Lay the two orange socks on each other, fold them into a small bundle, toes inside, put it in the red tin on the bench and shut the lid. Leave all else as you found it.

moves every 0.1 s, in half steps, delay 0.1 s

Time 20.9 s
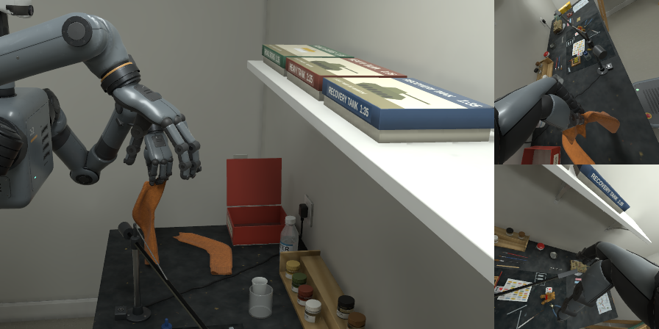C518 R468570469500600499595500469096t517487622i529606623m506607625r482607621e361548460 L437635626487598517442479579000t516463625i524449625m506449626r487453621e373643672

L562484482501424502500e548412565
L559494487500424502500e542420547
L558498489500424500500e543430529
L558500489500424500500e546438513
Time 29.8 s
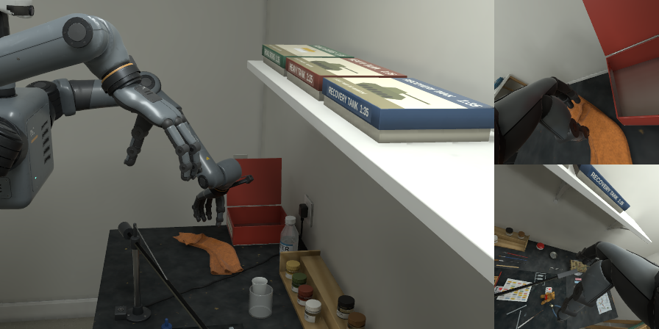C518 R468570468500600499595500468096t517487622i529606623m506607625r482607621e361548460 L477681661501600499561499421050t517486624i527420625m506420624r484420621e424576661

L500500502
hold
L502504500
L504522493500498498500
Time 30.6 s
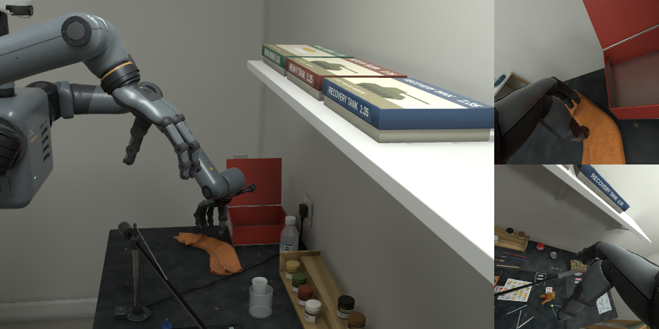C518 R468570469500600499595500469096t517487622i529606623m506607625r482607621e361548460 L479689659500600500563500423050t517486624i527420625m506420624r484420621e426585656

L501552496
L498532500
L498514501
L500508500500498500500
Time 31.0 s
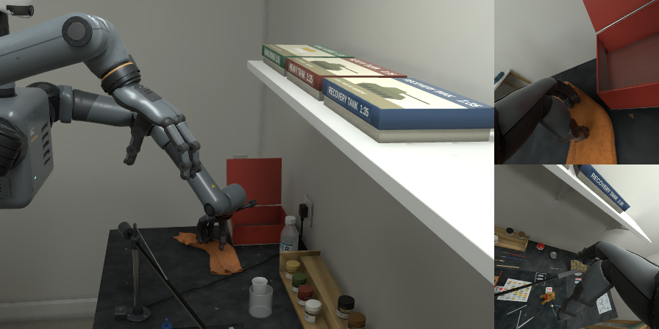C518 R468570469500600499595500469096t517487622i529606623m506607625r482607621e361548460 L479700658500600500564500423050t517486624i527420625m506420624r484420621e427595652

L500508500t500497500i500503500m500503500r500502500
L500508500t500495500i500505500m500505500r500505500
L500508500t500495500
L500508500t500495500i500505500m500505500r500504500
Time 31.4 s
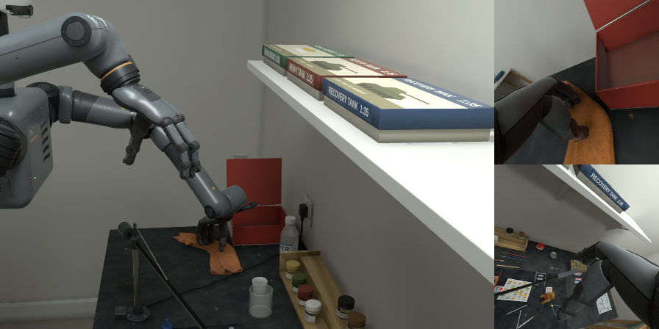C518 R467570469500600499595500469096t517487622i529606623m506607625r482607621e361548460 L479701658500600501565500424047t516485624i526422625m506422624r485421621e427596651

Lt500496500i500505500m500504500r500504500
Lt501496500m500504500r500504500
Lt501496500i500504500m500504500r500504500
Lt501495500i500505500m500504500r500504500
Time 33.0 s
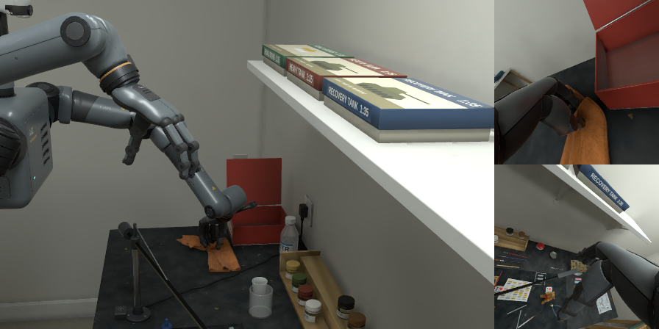C518 R467570469500600499595500469096t517487622i529606623m506607625r482607621e361548460 L479701658501600501565500424010t517468624i525441625m506443624r486441621e426597651

Lt500495500i499506500m500505500r500504500
Lt501493500i499507500m500505500r500504500
Lt501498499i499508498m500506499r500504500
Lt501495498i500505498m500502499r500505500
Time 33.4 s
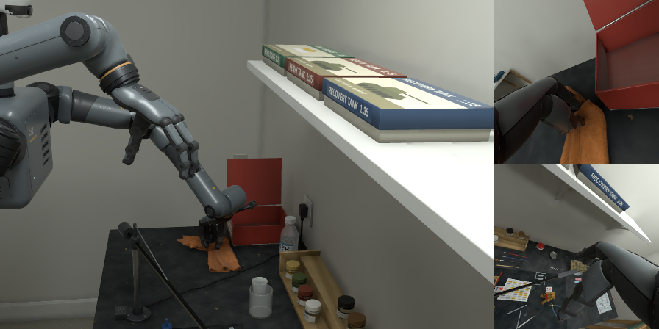C518 R467570469500600499595500469096t517487622i529606623m506607625r482607621e361548460 L479700658501600501565500424004t516466625i524446626m506447625r487446621e426596651

L499508498t502481494i499511496m500506497r501506500
Lt504468489i499515494m500508496
Lt506460482i498520490m500511494
L498508500r500501500
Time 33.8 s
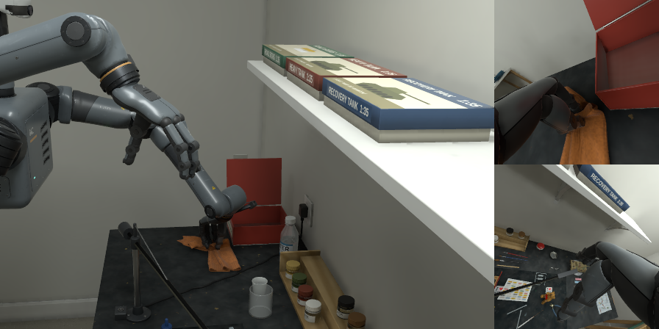C518 R467570469500600499595500469096t517487622i529606623m506607625r482607621e361548460 L479701658501600500565500424002t516467625i524450625m506448625r487452621e426596651

Lt506461482
L498508500
hold
hold
hold
Li498523489
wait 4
L504484493
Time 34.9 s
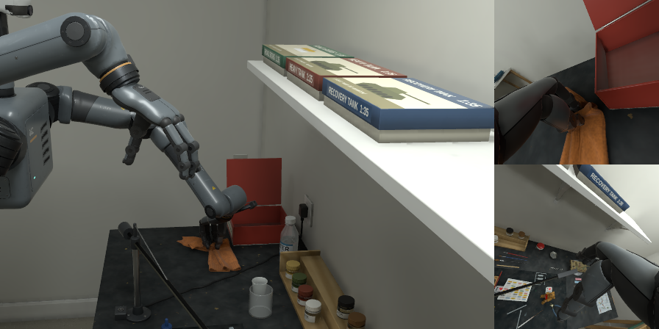C518 R467570469500600499595500469096t517487622i529606623m506607625r482607621e361548460 L479701658501600500565500424001t516465624i524448626m506448625r487452621e427596651

L510458486
L520430478498502500500t506463482
L523412471495502497500
L527406465489500493500e501432513
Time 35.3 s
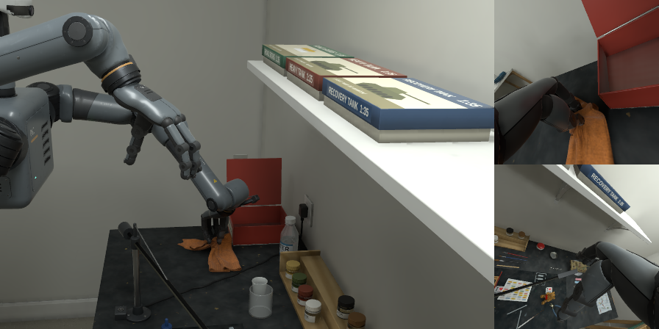C518 R468570469500600499595500469096t517487622i529606623m506607625r482607621e361548460 L481695656500600500565500424000t516464624i524447626m506448625r487453621e427591652

L529408464486500489500e496432516
L533410463483500486500e492436519
L531418466481500485500e489446522
L519446480482500488500e486460523
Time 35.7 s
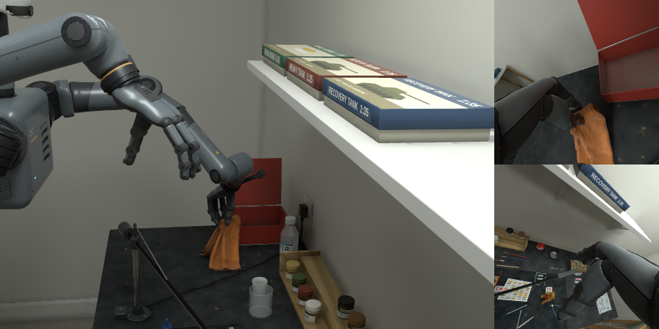C518 R468570469500600499595500469096t517487622i529606623m506607625r482607621e361549460 L487675648507599492564489424000t516465624i524447626m506448625r487453621e426576656

L500482498486500490500
L485516519491500494500
L473540535
L462548547
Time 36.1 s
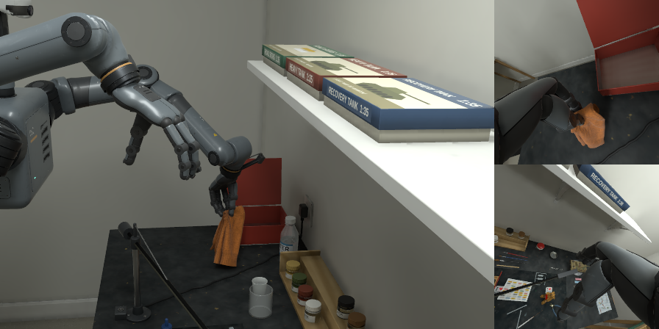C518 R468570469500600499595500469096t517487622i529606623m506607625r482607621e361548460 L490666644516597481562475426000t515464624i524448626m506448625r487453621e423570662

L457546550
L457546551
L455550551
L455552553
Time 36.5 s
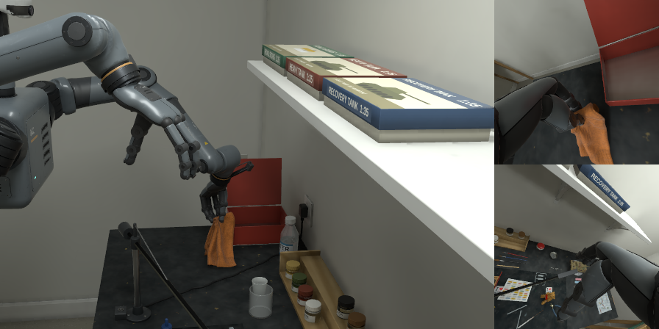C518 R468570469500600499595500469096t517487622i529606623m506607625r482607621e361548460 L481677656516597480562474426000t515464624i524448626m506448625r487453621e419573670

L457552553e481512528
L457552553e482510524
L457552550m500511494
L463544543t504474489i499513494m500504497r499494501
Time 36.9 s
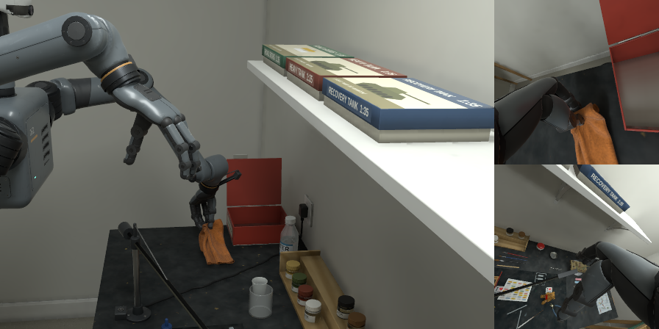C518 R468570469500600499595500469096t517487622i529606623m506607625r482607621e361548460 L471689667516597480562474426000t515464624i524448626m506448625r487453621e415575677

L472534532t502497497i501493500m500490499r499484501
L486516517t501512499i502483499m500487499r498477500
Lt501517500i502483500m500482500r498481500
L500500500t501518500i502484498m500486500r499490499
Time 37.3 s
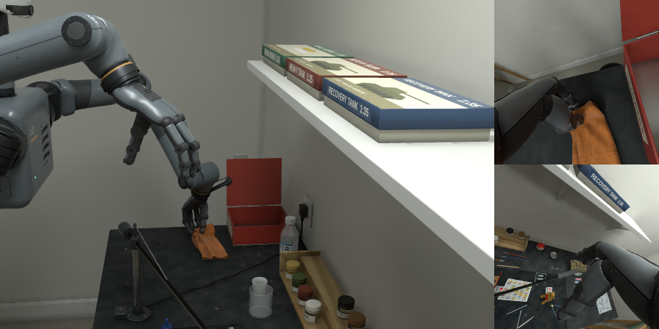C518 R468570469500600499595500469096t517487622i529606623m506607625r482607621e361548460 L465696674516597480562474426004t516463623i524444626m506442624r487443622e412578680

Lt500508500i501493499m500493500r500496500
Lt500501500i500498500
Lr500499500
hold
L500494500t500503500i500498500m500497500r500496500
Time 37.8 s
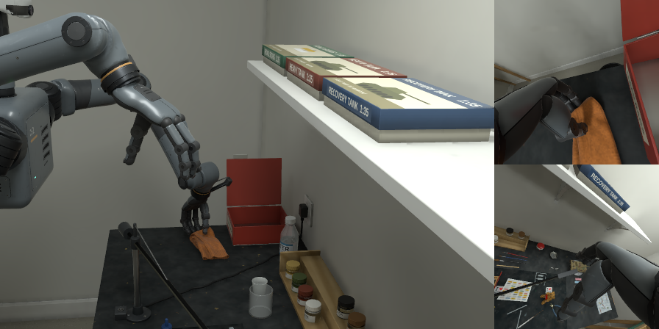C518 R468570469500600499595500469096t517487622i529606623m506607625r482607621e361548460 L465696674516597480562474426036t517479623i526427625m506428624r485428621e412578680

L500474500t500509500i501492500m500491500r499491500
L501452496502502500500t500514500i501487500m500486500r499487500
L507442479508510502500t500513500i501487500m500487500r499487500
L513442462513520505500m500492500e513464478
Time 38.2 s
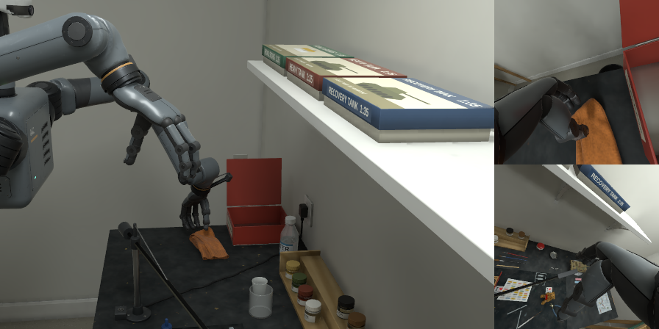C518 R468570469500600499595500469096t517487622i529606623m506607625r482607621e361548460 L465691674516597480562475426050t517486623i527420625m506420624r484420621e411575681

L516456448516526510500e530474460
L518474443518530510500
L520482443518530510500
L519484447518528510500
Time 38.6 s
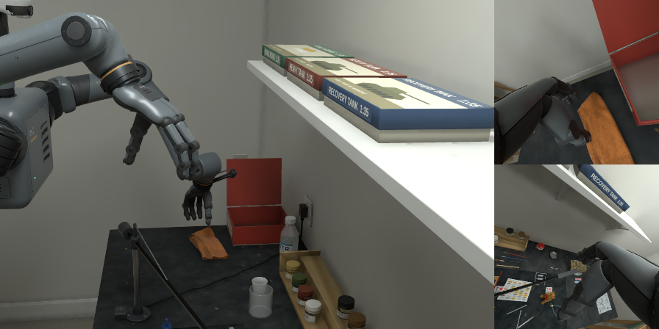C518 R468570469500600499595500469096t517487622i529606623m506607625r482607621e361548460 L468681664508599489548487413066t517494623i527412625m506412624r484412621e416570674

L513488456515522508500
L510490467511516505500
L506494483
hold
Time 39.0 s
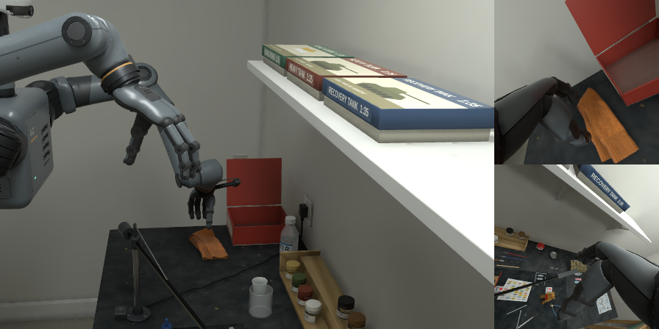C518 R468570469500600499595500469096t517487622i529606623m506607625r482607621e361548460 L471679656501600499534499406066t517495623i527412625m506412624r484412621e422570666

hold
hold
hold
hold
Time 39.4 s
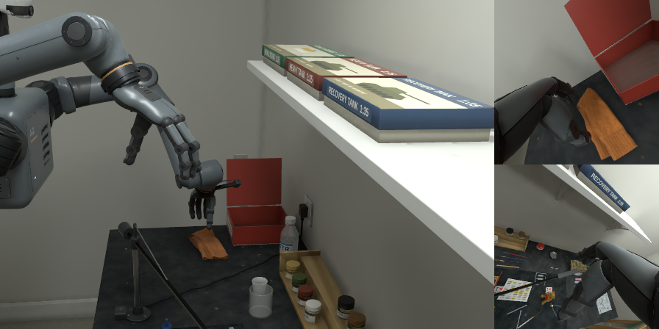C518 R468570469500600499595500469096t517487622i529606623m506607625r482607621e361548460 L472678655500600500532500405066t517495623i527412625m506412624r484412621e422570665

L500514502500496500500
L502538509500486500500
L503558513500478502500
L504568511500478502500
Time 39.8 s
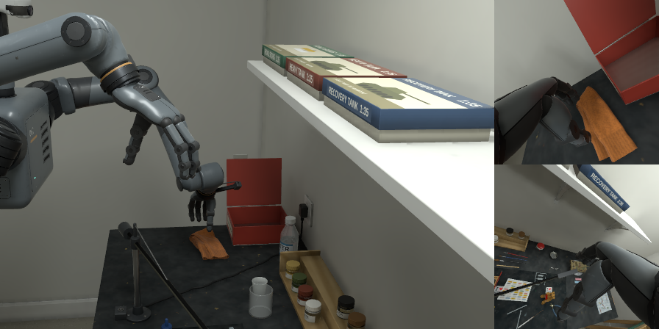C518 R467570469500600499595500469096t517487622i529606623m506607625r482607621e361548460 L472682655500600500537500407066t517495623i527412625m506412624r484412621e423573664

L502568509500484500500
L499560504
L498544501
L498524500
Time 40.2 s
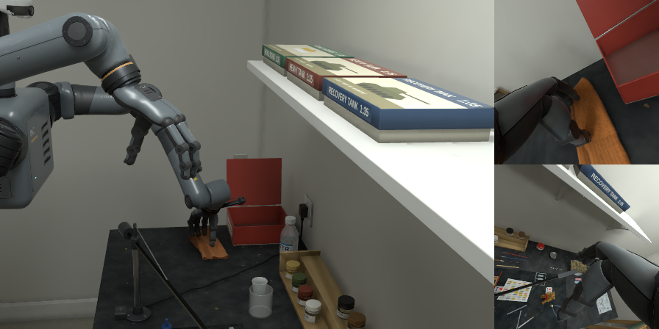C518 R468570469500600499595500469096t517487622i529606623m506607625r482607621e361548460 L472696657499600500547501412066t517495623i527412625m506412624r484412621e425586661

L500510500
L500508500
L500508500t500494500i500504500m500505500r500504500
L500506500
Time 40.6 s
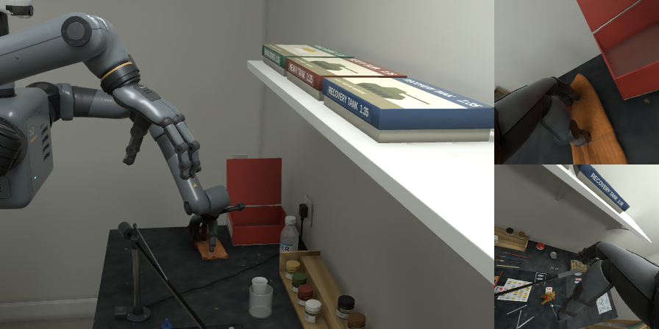C518 R468570469500600499595500469096t517487622i529606623m506607625r482607621e361548460 L472699657500600500547500412066t517495623i527412625m506412624r484412621e425589660

L500506500t500494500m500505500r500504500
Lt500495500i500504500m500505500r500505500
L500506500t500495500i500504500m500505500r500505500
L500508498i500504500m500505500r500505500
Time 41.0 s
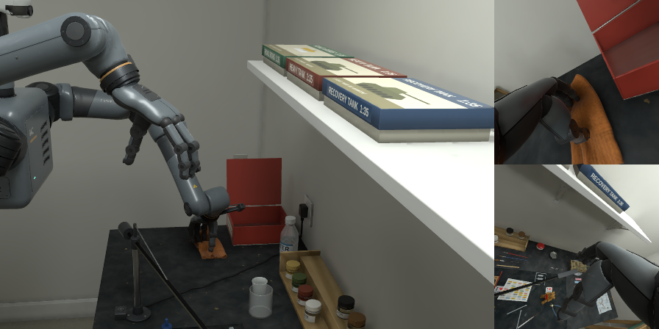C518 R467570469500600499595500469096t517487622i529606623m506607625r482607621e361548460 L472700657500600501547501412058t517489623i527414625m506416624r484416621e425589659

Lt500496500i500505500m500505500r500505500
Lt500496500m500505500r500505500
Li500505500m500505500r500505500
Lt500496500i500505500m500505500r500506500
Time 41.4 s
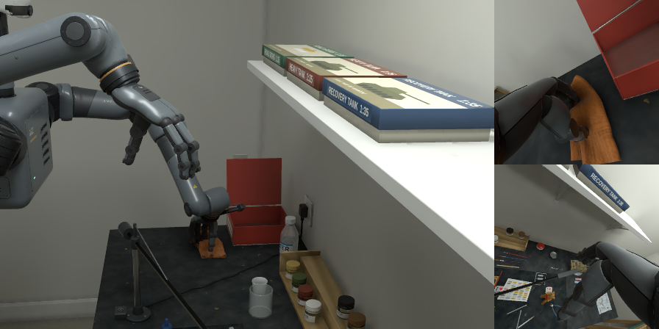C518 R467570469500600499595500469096t517487622i529606623m506607625r482607621e361548460 L472700657500600501547501412050t516485623i527418625m506421624r485423621e425589659

Lt500496500m500505500r501506500
Li500505500m500505500r501506500
L500508500500498502500t500496500i500505500m500505500r501506500
Lt500496500i500505500r501506500
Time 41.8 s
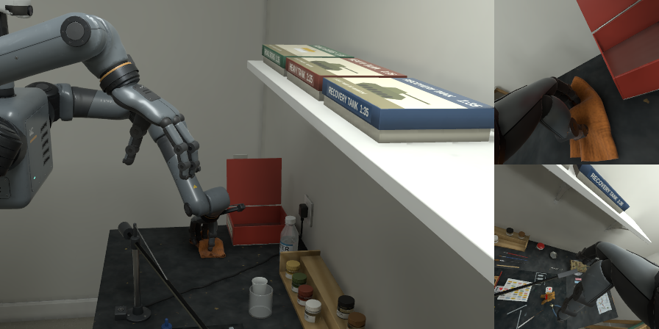C518 R467570469500600499595500469096t517487622i529606623m506607625r482607621e361548460 L472700657500600501547501412044t516483623i527420625m506425624r485429621e425589659

Lt501496500i500505500m500505500r501506500
Lt501495500i500505500r501506500
L498508500i500505500m500505500r501506500
Lt500495500i499505500m500505500r501506500
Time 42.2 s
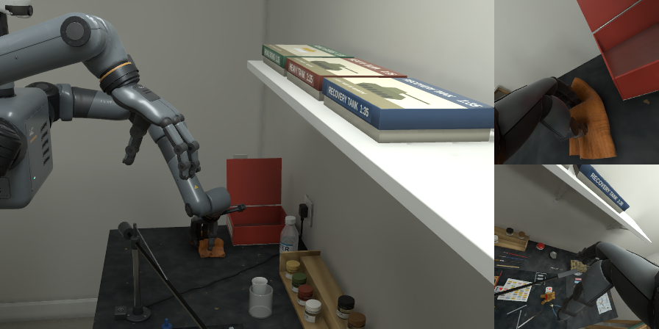C518 R467570469500600499595500469096t517487622i529606623m506607625r482607621e361548460 L472700657499600502548502412036t516480624i526425625m506430624r486437621e425590659

Lt500495500i499506500r501506499
Lt500495500i499506500m500505500r501506499
Lt500494500i499506500m500505500r501506500
Lt500494500i499507500m500505500
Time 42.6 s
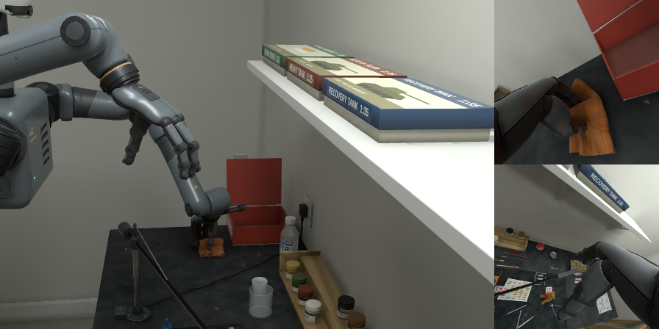C518 R467570469500600499595500469096t517487622i529606623m506607625r482607621e361548460 L472700657499600502548502412028t516476624i526429625m506434624r487444621e425590659

Lt500493500i499507500m500505500r500505500
Lt500493500i499508500m500505500r500505500
L499508498t501492499i499508499m500505500
Lt501497499i499509499m500506500
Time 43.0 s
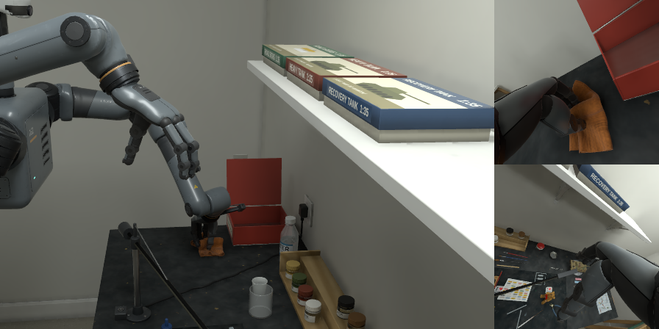C518 R467570469500600499595500469096t517487622i529606623m506607625r482607621e361548460 L472700657499600502548502412019t516472624i525434626m506439625r487450621e425590659

Li499509499m500506499
L500508500t500494499i500504499m500502499r500495499
Lt502481495i499509496m500504497
Lt503469489i499515493m500507496r500496500
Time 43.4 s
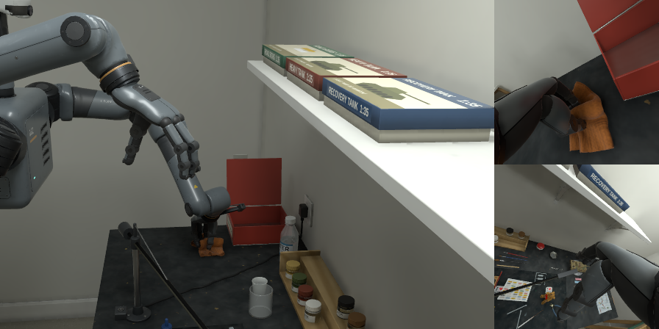C518 R467570469500600499595500469096t517487622i529606623m506607625r482607621e361548460 L472700657499600502548502412015t517473624i525440626m506442625r487452622e425590659

Lt505462484i498520492m500511495
hold
hold
hold
Lm500512495r500502499
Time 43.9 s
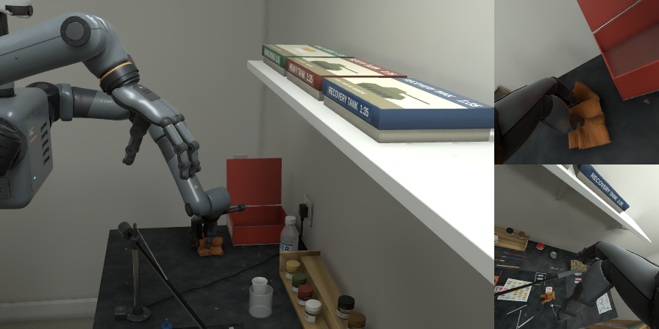C518 R467570469500600499595500469096t517487622i529606623m506607625r482607621e361548460 L472700657499600502548502412009t515466624i525441625m506441625r487447621e425590659

Lt506466484i498520491
hold
L498496500496500499500
L500474498489502495500
L503454495480502489500
L506440491473500485500m500513495
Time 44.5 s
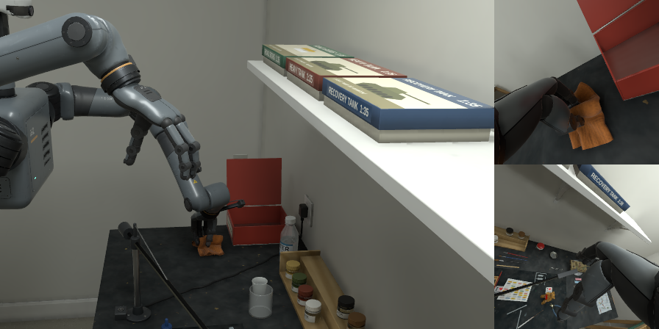C518 R468570469500600499595500469096t517487622i529606623m506607625r482607621e361549460 L473696657502600496547496412009t515466624i525442625m506441625r487447621e424587661

L505440489469500484500
L507446489469500482500t506465484
L504460493471500483500e462460547
L502474500473500485500
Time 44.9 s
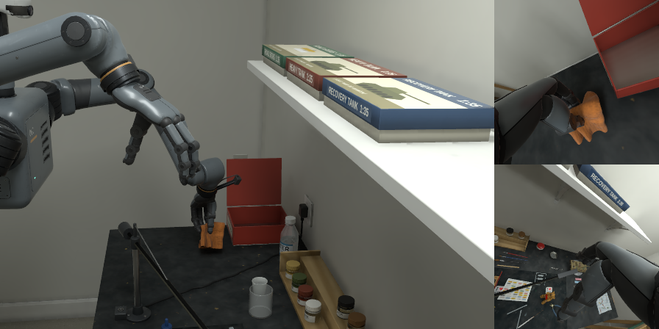C518 R467570469500600499595500469096t517487622i529606623m506607625r482607621e361548460 L474684653514596475546471416009t515467624i524442624m506441625r487447621e417576674

L495496513478500491500r500502500
L486520525489500495500
L480536534
L479540538
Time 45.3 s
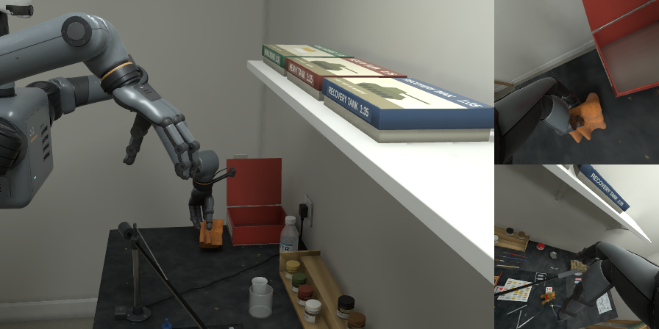C518 R468570469500600499595500469096t517487622i529606623m506607625r482607621e361548460 L472685656520591463543458420009t515467624i524443624m506441625r487448621e410573682

L480536541
L478532542
L476528540t506469486i499516493m500510495r500499500
L479524536t504486495i500503498m500500498r499492500
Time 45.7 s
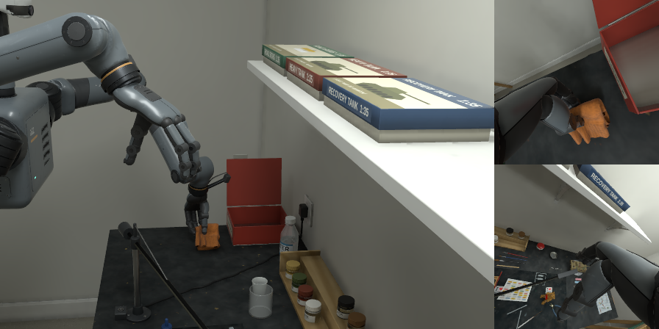C518 R468570469500600499595500469096t517487622i529606623m506607625r482607621e361548460 L468693665520591463543458420009t515467624i524443624m506441625r487448621e408576685

L485518527t502507499i501488500m500488499r498481500
Lt502515500i502483500m500485499
Lt502517500i502484500m500486499r499489499
Lt501514500r499492499
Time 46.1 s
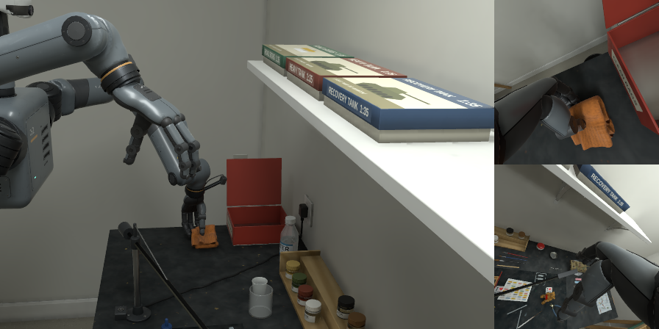C518 R468570469500600499595500469096t517487622i529606623m506607625r482607621e361548460 L465696670520591463543458420030t517475623i526430624m506429624r485431622e405578687

Lt500504500i500497500m500497500
Li500501500m500501500
L500500502t500498500
Lt500496500i500500501m500499500r500502500
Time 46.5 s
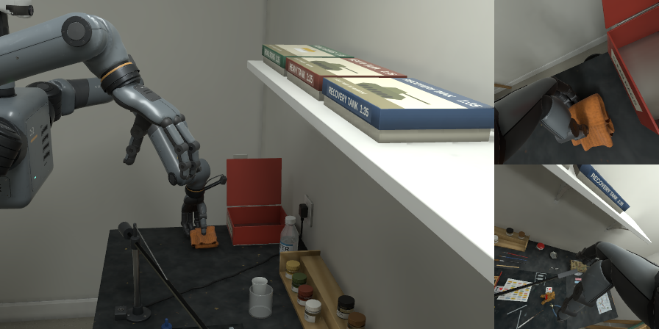C518 R468570469500600499595500469096t517487622i529606623m506607625r482607621e361548460 L465696670520591463543458420043t517483623i526424624m506424624r485425621e405578687

Lt500493500i500502500m500500501r500504500
Lt500490499i500504499m500501500
hold
L500494500t500496500i500502500m500501500
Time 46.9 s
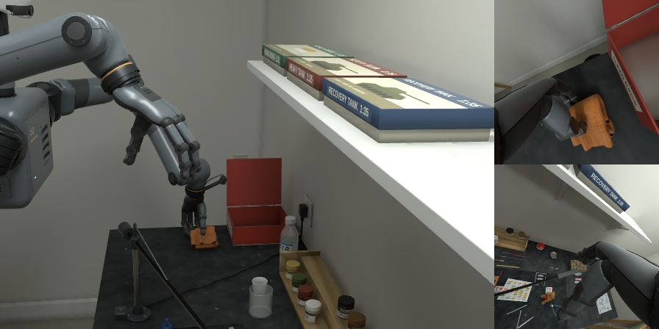C518 R468570469500600499595500469096t517487622i529606623m506607625r482607621e361548460 L465696670520591463543458420033t517475623i526427624m506425624r485428621e405578687

L500476500t500510502i501491502m500492501r499491502e496478501
L500454498502506499500t500527502i502477502m500477502r498479503
L501444494507524497500t500534500i503472500m500477501r498474501
L502448492513542497500t500530497i502476497m500477499r498477500
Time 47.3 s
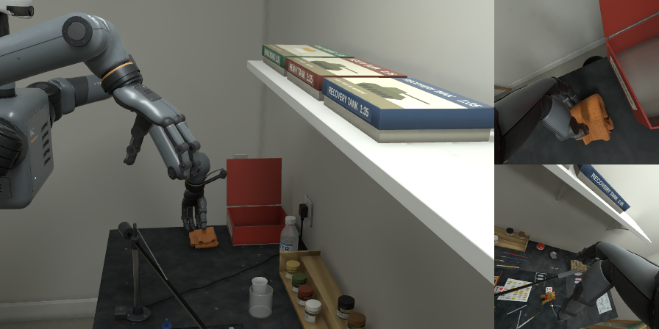C518 R468570469500600499595500469096t517487622i529606623m506607625r482607621e361549460 L465689670519591463540459418061t517489625i527412626m506411626r484415623e404574688

L506464491517556496500m500486498r498483497e486486509
L509482490520564494500m500492499r499490498e488500509
L507492487520566494500e488502509
L507490487520566494500i500499500e482510514
